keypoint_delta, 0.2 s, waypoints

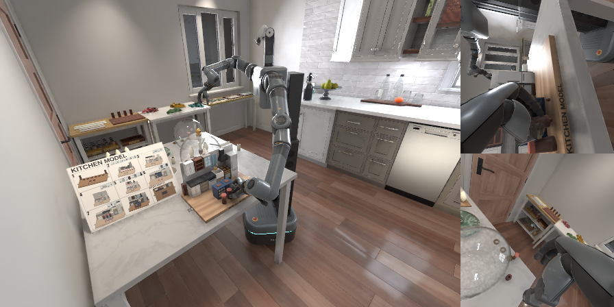R -229 324 1578, -1 100 0, -81 -1 58, 61, tips 16 8 124, 27 85 125, 6 86 124, -13 40 66. L -21 613 763, -70 69 17, -15 10 -98, 13, tips 14 -31 123, 24 -58 124, 6 -63 124, -14 -43 56. Base. Camera 1524, -2 45 89, 100 5 0

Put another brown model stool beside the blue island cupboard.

R498500497504500498497499503t500499500i500500500m500500500r500500499 L499506500504502512500504488t504487497i500506498m500507498r500500500 B500500500
